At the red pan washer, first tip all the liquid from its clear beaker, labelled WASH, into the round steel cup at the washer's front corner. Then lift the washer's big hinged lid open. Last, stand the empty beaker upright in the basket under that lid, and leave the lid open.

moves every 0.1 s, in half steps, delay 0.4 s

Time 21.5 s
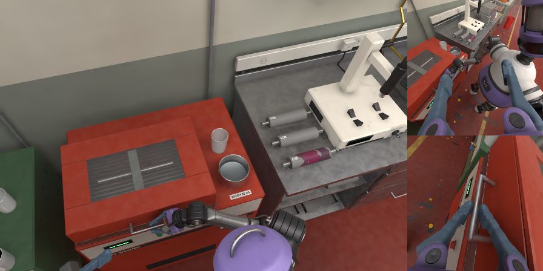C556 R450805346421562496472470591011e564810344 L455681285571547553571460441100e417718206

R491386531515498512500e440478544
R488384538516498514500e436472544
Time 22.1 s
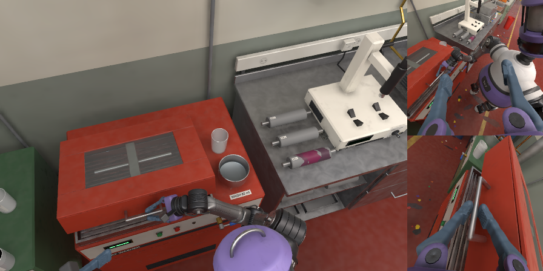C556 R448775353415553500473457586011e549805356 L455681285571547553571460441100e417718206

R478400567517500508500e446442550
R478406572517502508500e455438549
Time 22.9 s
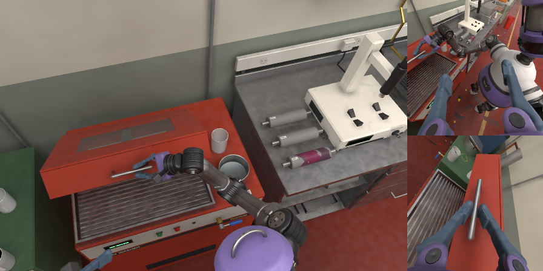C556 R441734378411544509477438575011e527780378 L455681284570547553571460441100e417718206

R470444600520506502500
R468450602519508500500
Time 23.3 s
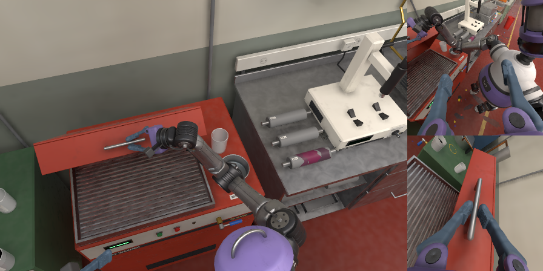C556 R435719397410541516480429567011e523767385 L455681285570547553571460441100e417718206

R470468603518510498500
R469474606518510498500
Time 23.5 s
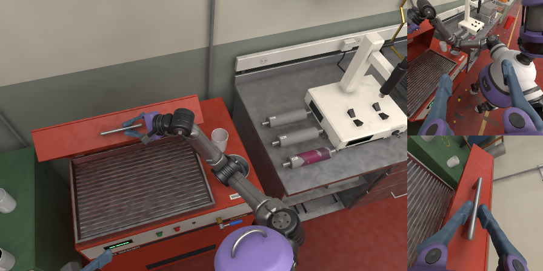C556 R432713408411540521481425563011e522760388 L455681285570547553571460441100e417718206

R469480606519510500500
R471486602519512500500
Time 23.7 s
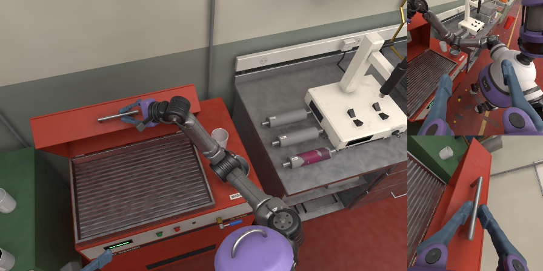C556 R429709419412539526482421559011e519754389 L455681285570547553571460441100e417718206

R474492591516512499500
R476496580515510498500
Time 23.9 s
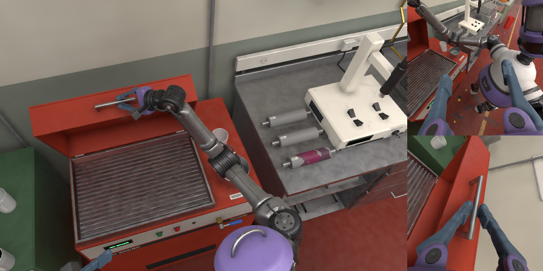C556 R426706431413538531483418554011e518747390 L455681285570547553571460441100e417718206

R480500571512510497500
R482502563511510498500
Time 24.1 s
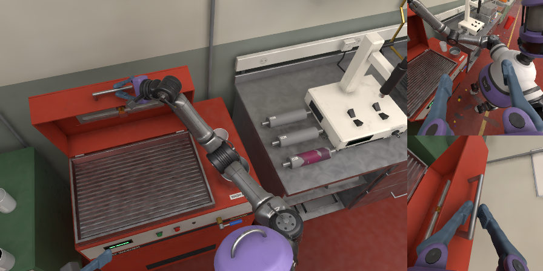C556 R423704439414536535485415551011e517744390 L455681285570547553571460441100e417718206

R486502546509508499500
R489502532507506500500
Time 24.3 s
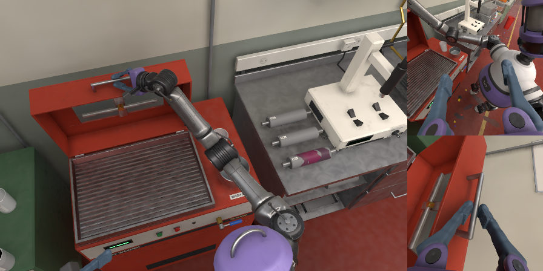C556 R420703451416535541486412546011e515735389 L455681285570547553571460441100e417718206

R492502526506504499500
R493502523504504500500
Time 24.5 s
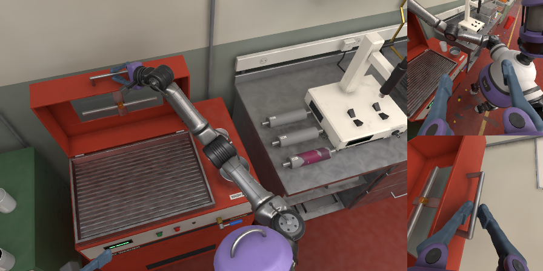C556 R418703457417534544487411544011e514732389 L455681285570547553571460441100e417718206

R497502514503502501500
hold
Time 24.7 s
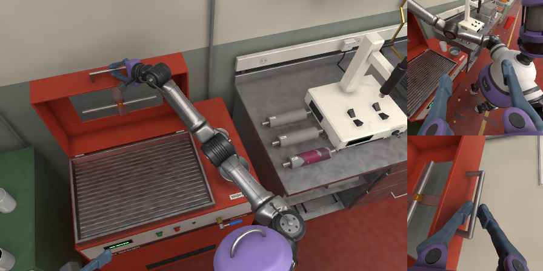C556 R417704462419533548488410541011e512725387 L455681285571547553571460441100e417718206

hold
R500500500500500500521
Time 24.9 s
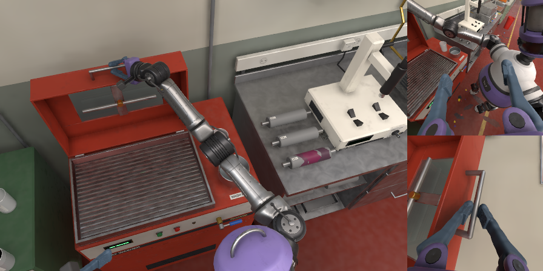C556 R416704464419532549488409540011e511723386 L455681285571547553571460441100e417718206

hold
hold
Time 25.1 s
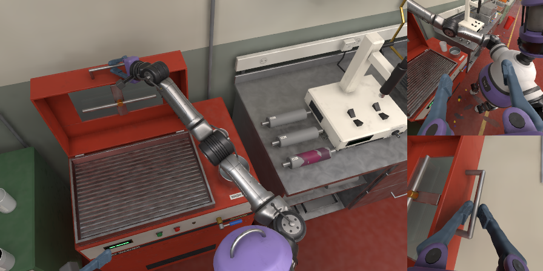C556 R416704466419532550488409539011e510720385 L455681285571547553571460441100e417718206

hold
R502500496
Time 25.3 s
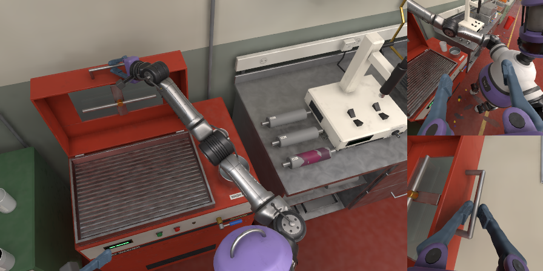C556 R416704466420532550488409540011e510720385 L455681285571547553571460441100e417718206

R522492486
R547486473500502500500
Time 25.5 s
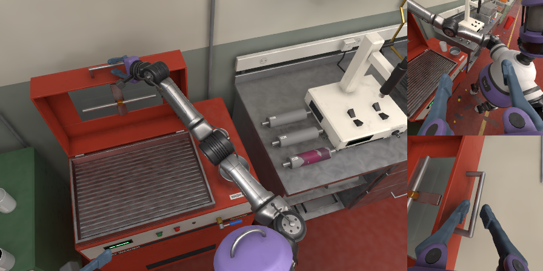C556 R416704466420532550488409539031e510720385 L455681285571547553571460441100e417718206

R573488462491510496500
R592496455480518494500
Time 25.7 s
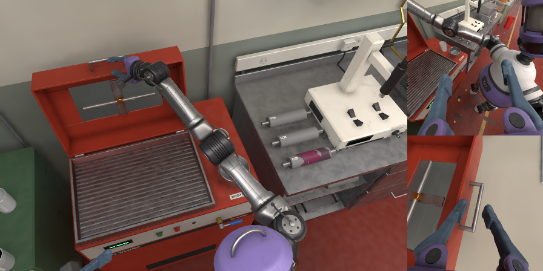C556 R416704466420532550488409539032e510720385 L455681285571547553571460441100e417718206

R600508457474522492500e564540531
R601526462472522493504e572530533
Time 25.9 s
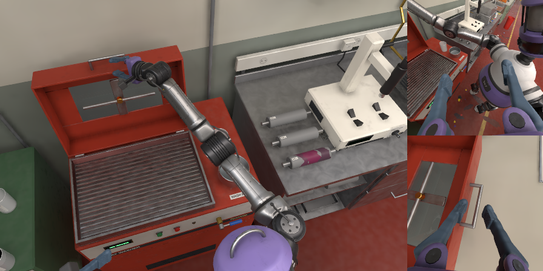C556 R421702463420532551489409539032e514729389 L455681285571547553571460441100e417718206

R599546470471522494500
R596558476471520494519
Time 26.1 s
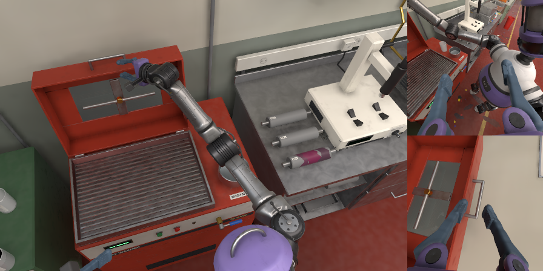C556 R428702459423535553489411544032e517732391 L455681285571547553571460441100e417718206

R591566480470518497500
R588572483471518499516
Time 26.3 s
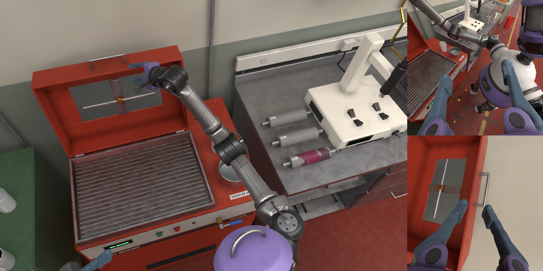C556 R439703454428542555491416553032e524737395 L455681285571547553571460441100e417718206

R586576487471518499500
R583578489471516502515e570546499
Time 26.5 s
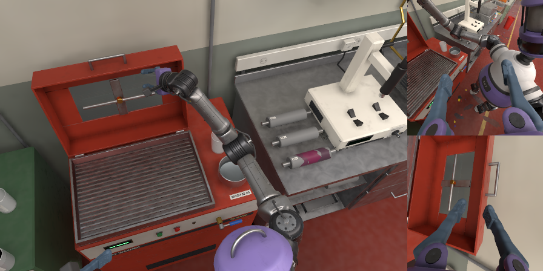C556 R450708451433549556495422562040e532741398 L455681285571547553571460441100e417718206

R580580489472516503500e570552492
R581580490473516505516
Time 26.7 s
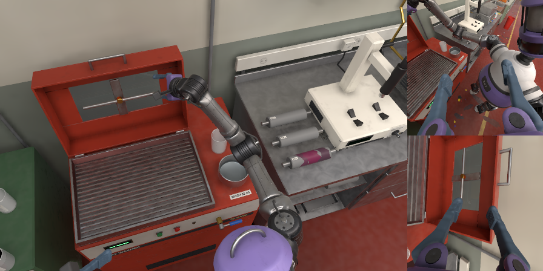C556 R462718449438556555500430572065e544748400 L455681285571547553571460441100e417718206

R581580490474516507500
R581580490475518508506
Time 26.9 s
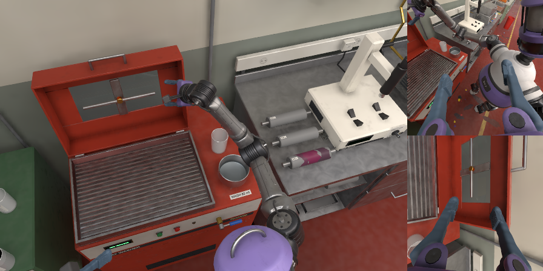C556 R471726447441561553505438578079e552753400 L455681285571547553571460441100e417718206

R579582491475518508500e565562465
R577582492476518510500e549572454
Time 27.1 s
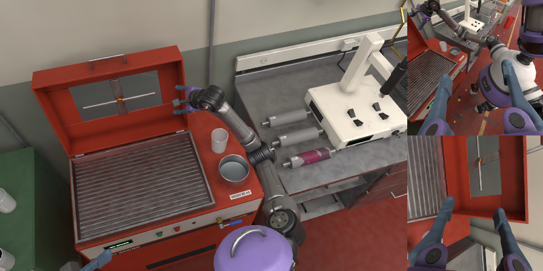C556 R477732446442564551510444582084e556756399 L455681285571547553571460441100e417718206

R576582491477518512500e541578444
R577582492478518514500e534580437
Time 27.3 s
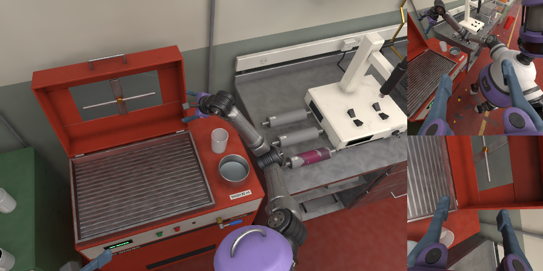C556 R486741445443567548517452586099e565761397 L455681285571547553571460441100e417718206

R578584494481520514500e529578428
R578586494482522516500e526574423
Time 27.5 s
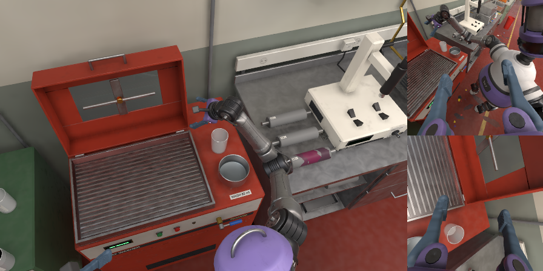C556 R494750444443569546524461589100e573768394 L455681285571547553571460441100e417718206

R576586493482524516500e522570418
R576586493484524517500e516562415
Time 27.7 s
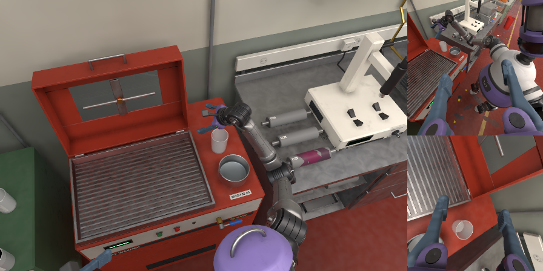C556 R502758443443569544531469590100e577776388 L455681285571547553571460441100e417718206

R575584496484526517500e511556411
R572582495487526517500e508548413
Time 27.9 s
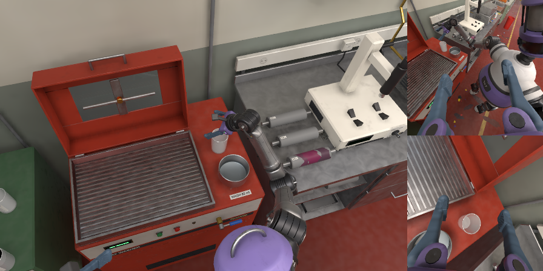C556 R513769442441568543542480589100e582789375 L455681285571547553571460441100e417718206

R562572497491520512500e507536428
R547556497495512508500e505522447
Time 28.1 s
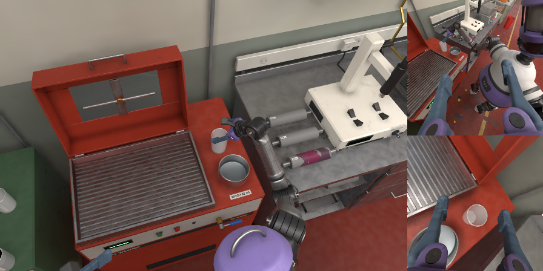C556 R521778441441567544550488586100e584796366 L455681285571547553571460441100e417718206

R527532498
hold
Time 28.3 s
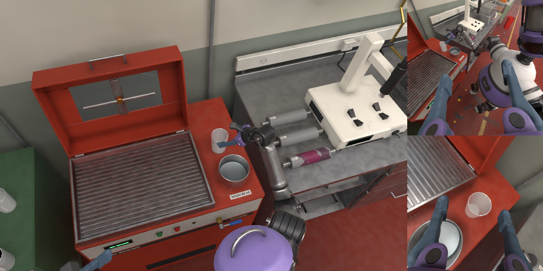C556 R529787441440565547559496581100e584802356 L455681285571547553571460441100e417718206

R500500500499502498500
hold
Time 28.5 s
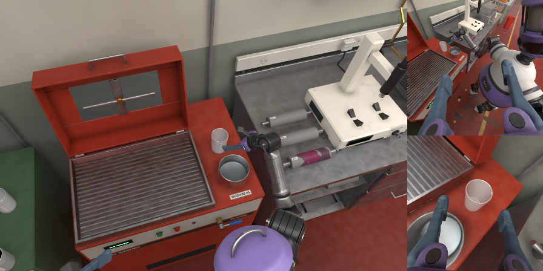C556 R533792441440564548562499578100e585803353 L455681285571547553571460441100e417718206

R500500500500500500500
R500500500
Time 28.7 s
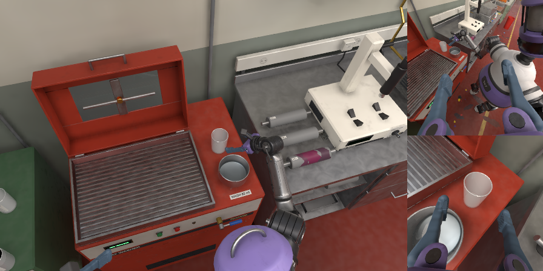C556 R536795440440564549563500577100e585805349 L455681285571547553571460441100e417718206

R497504502
R480520517
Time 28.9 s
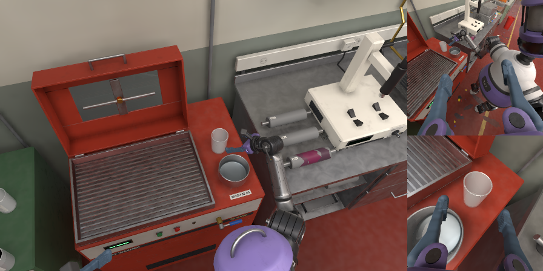C556 R536795440441564549564500577100e585805349 L455681285571547553571460441100e417718206

R463538532
R452552541
